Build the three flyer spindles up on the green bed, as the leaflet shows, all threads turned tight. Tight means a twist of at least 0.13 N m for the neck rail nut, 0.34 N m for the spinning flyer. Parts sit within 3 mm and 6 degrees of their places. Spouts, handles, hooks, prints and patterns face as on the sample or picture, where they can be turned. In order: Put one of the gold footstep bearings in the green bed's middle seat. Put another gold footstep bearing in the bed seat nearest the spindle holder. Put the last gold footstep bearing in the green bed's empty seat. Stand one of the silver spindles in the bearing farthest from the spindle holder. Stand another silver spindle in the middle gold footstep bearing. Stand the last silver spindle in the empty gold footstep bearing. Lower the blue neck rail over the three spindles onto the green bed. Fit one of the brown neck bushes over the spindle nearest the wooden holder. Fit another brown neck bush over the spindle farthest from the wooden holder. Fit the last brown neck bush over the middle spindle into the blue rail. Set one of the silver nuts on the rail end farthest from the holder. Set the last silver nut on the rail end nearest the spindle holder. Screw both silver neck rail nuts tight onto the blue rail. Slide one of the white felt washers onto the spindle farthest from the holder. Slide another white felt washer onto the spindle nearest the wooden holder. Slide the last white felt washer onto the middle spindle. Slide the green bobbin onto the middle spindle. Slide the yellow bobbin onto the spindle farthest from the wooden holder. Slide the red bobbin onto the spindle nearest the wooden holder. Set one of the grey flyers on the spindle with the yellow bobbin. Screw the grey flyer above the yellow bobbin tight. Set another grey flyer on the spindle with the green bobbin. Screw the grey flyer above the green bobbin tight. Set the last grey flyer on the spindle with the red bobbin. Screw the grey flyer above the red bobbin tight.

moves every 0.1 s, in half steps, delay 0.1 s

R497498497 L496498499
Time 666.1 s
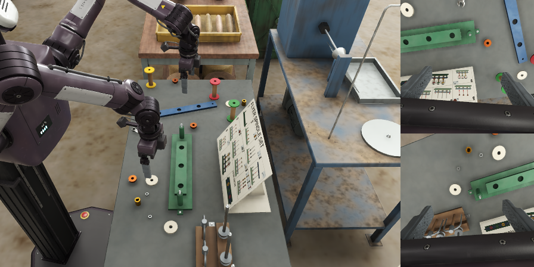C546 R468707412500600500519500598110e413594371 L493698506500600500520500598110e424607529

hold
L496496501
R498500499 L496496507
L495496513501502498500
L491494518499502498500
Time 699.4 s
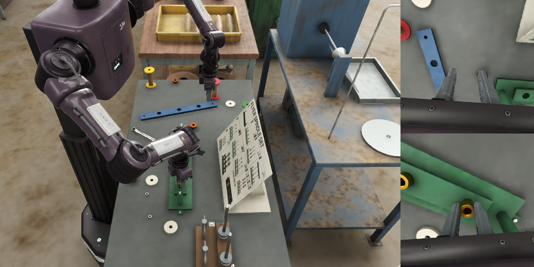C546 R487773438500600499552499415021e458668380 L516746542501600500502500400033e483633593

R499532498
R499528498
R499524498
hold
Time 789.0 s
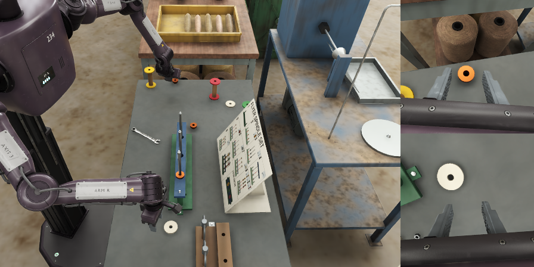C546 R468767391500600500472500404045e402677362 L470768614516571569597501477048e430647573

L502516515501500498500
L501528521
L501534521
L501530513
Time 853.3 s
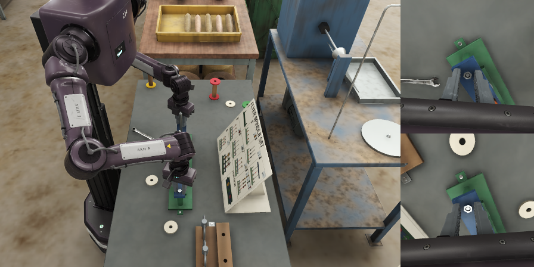C546 R488758419500600500401500512021e431662379 L485758509500600499593500463021e416699568

R499500502500388500500e515482498 L499500502500390500500
R499498502500390500500 L499498502501390498500
R498498501500390500500 L499498502501390498500
R498498501500390500500 L499500502500390500500
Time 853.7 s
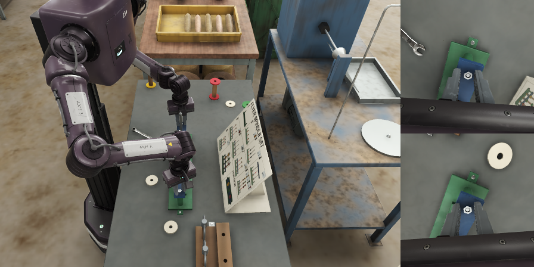C546 R488758419499600500425500434021e434659378 L485758509501600500590500544021e419699572

R498498501500390500500 L498500501500392500500
R499498502502390501500 L498498501500392500500
R499498502502412501500 L497498503500412500500
R499498502500454500500 L498500501500454500500
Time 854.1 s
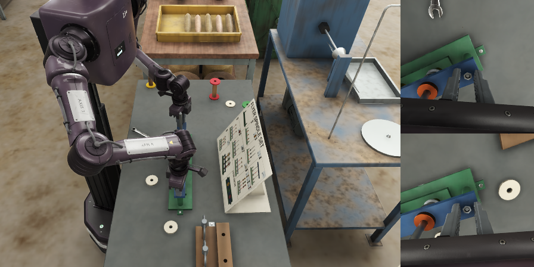C546 R488758419499600500497500400021e436656378 L485758509501600500530500596021e423700573

L499500502
hold
R498498501501502498479 L498498501500502500479
hold
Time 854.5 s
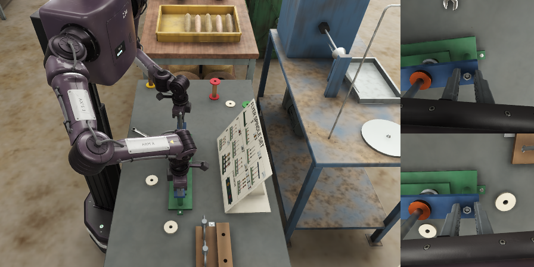C546 R488758419499600500509500400021e436656378 L485758509501600500518499598021e423700573

R498500501500500500500
hold
hold
L499500502
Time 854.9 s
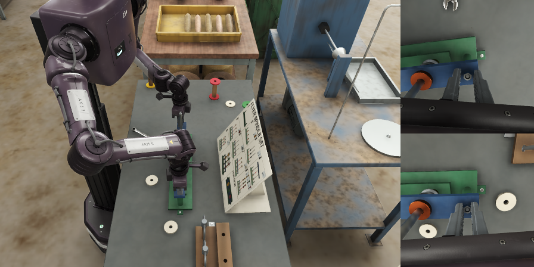C546 R488758419499600500509500400011e436656378 L485758509501600501518499598012e423700574

hold
hold
R500498500500522500500 L499500502498520499500
R499498502500564500500e501504502 L500500500498564499500
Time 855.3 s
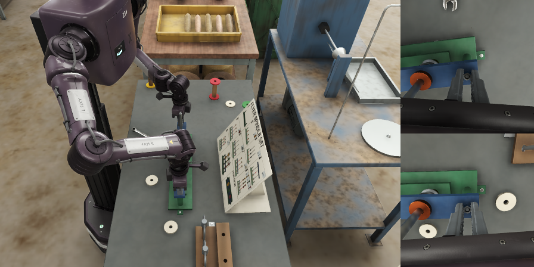C546 R488758419499600500507500400011e436656378 L485758509501600501520499598011e423700573

R499500502498598499500 L500500500500598500500
R499500502500608500500 L498500499500610500500
R499500502500610500500 L498500499500612500500
R499500502500610500500 L499500498500610500500
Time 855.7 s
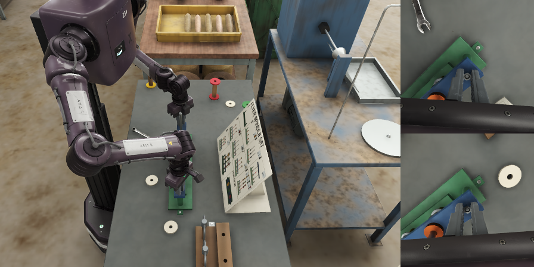C546 R488758419500600500432500427011e434659378 L485758510500600500586500552011e419699572

R499500502500610500500 L497500497500610500500
R499500502500610500500 L497500497498612499500
R499500502500612500500 L495500497498612499500
R501500502500612500500e497512505 L495500497500610500500
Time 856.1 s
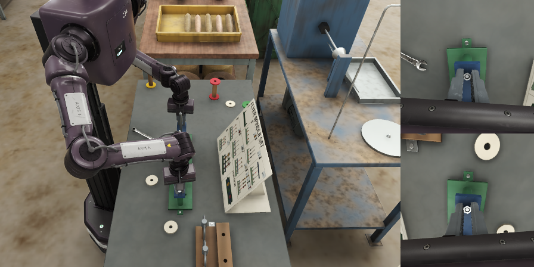C546 R488758419500600501400500502011e431662379 L485758510500600500596499471011e416699568

R501500502500610500500 L495500497499610502500
R501500502500610500500 L492500498499612502500
R501500502500612500500 L492500498499612502500e495504478
R501500502500610500500 L492500498499612502500
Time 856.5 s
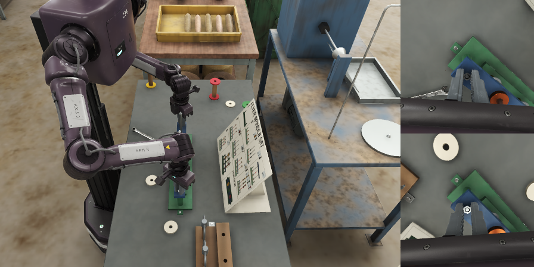C546 R487758419500600501435500576011e429665380 L486758509500600500543500410011e416700564

R501500502498610499500 L492500500499612502500
R502500501498612499500 L492500500499612502500
R502500501501612498500e498512508 L491500502499612502500
R502500501499610498500 L491500502501610502500
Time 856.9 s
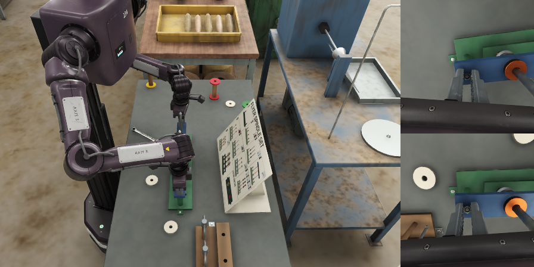C546 R487758419500600500513500599011e427668381 L486758509500600500461500408011e416701559

R502500501499610498500 L491500504502610501500
R502500501499610498500 L491500504502612501500
R502500499498590499500 L493500504501590502500
R502500499498548499500 L493500504501546502500
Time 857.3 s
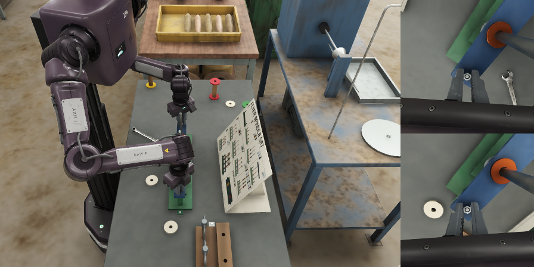C546 R487758419500600500578500562011e426672383 L485758509500600500408500461011e418702553

hold
hold
R498498501500500500500 L498500501500500500500
hold
hold
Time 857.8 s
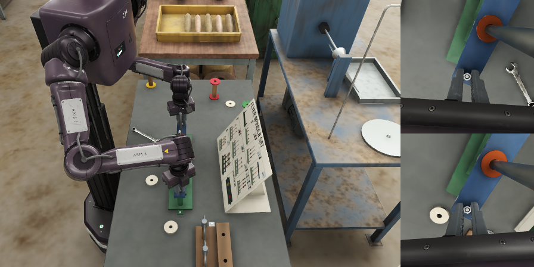C546 R487758419500600500582500557011e426672383 L485758509500600500406500466011e418702553

hold
R499498502500500500510 L498500501500500500510
hold
hold
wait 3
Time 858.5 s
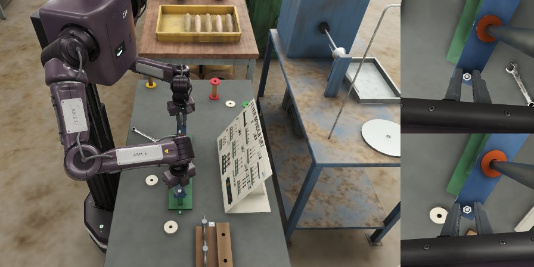C546 R488758419500600500582500557021e426672383 L485758509500600500406500467021e418702553

R498498501500498500500 L499498504500498500500
R499500502499466498500 L498498506502466501500
R502500501499420498500 L495500505501422502500
R500498500498396499500 L495500505499398502500
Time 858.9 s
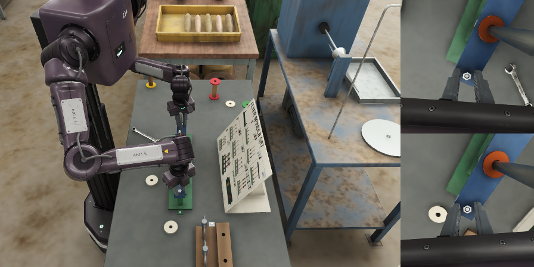C546 R488758419500600500570500571021e426671383 L485758509500600501414500450021e417701554

R500498500500390500500 L497500503500392500500
R499498502500390500500 L498500501501390498500
R499498502500390500500 L499500502501390498500
R498498501500390500500 L499498502500390500500
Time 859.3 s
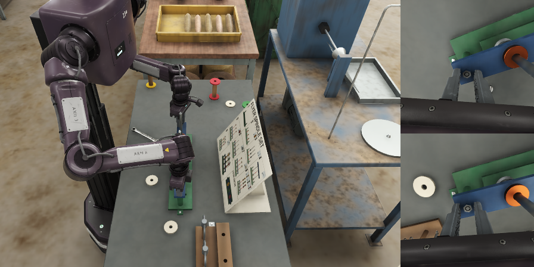C546 R488758419501600500495500600021e428668381 L484758509499600500479500402021e416701560

R498498501500390500500e512480493 L499498502500390500500
R499498502500388500500 L498500501500390500500
R499498502500390500500 L498500501498390499500
R498500501502390501500 L499498502499390498500
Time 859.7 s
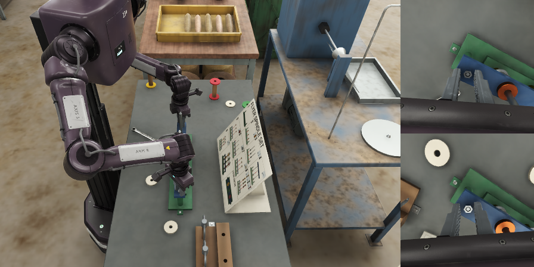C546 R488758419500600500422500563021e430664380 L484758509499600499558500419021e415699565

R498498501500390500500 L499498504500390500500
R499498502501390498500 L499500504500392500500
R499498502500390500500 L498500501500390500500
R498498499500390500500 L499500502500390500500
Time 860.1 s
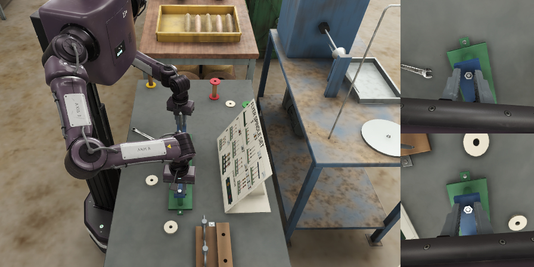C546 R488758419500600501401500484021e432662379 L484758509500600499599500489021e416699570

R498498501500390500500 L499500502500392500500
R498498501500388500500e519482499 L499498502500390500500
R499498502500388500500 L499498502500390500500
R499498502500390500500 L498500501500390500500
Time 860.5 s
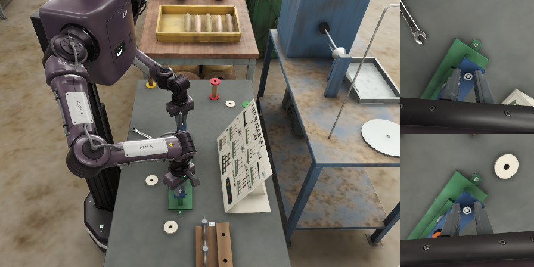C546 R488758419499600500446499416021e435658378 L485758509501600499574500567021e419699572

R499498502502392501500 L497500503500392500500
R499498502500424500500 L499498502500424500500
R498498501500468500500 L498498501500468500500
hold
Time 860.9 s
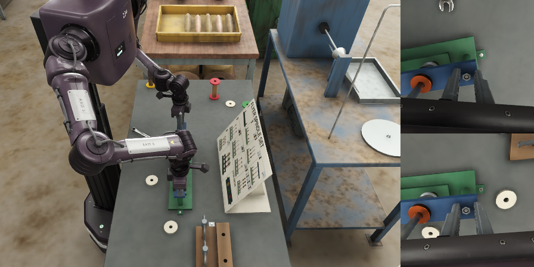C546 R488758419499600499508500400021e436656378 L485758509501600500518500598021e423700574

R498498501500500500479 L499500502500500500479
R499500502 L499500502
hold
hold
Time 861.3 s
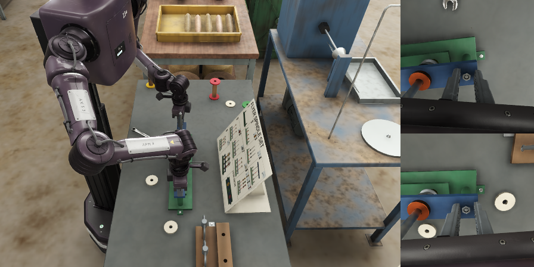C546 R488758419499600500509500400021e436656378 L485758510501600500517500598017e423700573

hold
hold
L499500504500502500500
R499498498498530499500 L499500504500532500500
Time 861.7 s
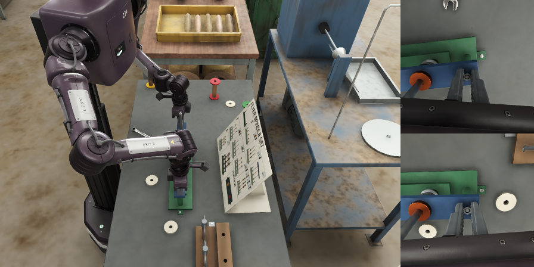C546 R488758419498600500509500400011e436657378 L485758509501600500518500598011e422700573

R499498498498572499500 L499500504500572500500
R498498499498596499500 L499500502500594500500
R498498499498600499500 L498500501500600500500
R498498499498600499500 L498500501500600500500
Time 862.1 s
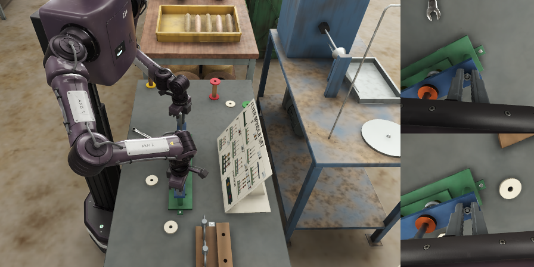C546 R488758419499600501456500410011e434659379 L485758510501600500566500575011e419699572

R500498500498600499500e496508501 L498500499500600500500
R499498502498600499500 L496500499500600500500
R499498502500600500500 L496500499500602500500
R501498502500600500500 L494500498498602499500
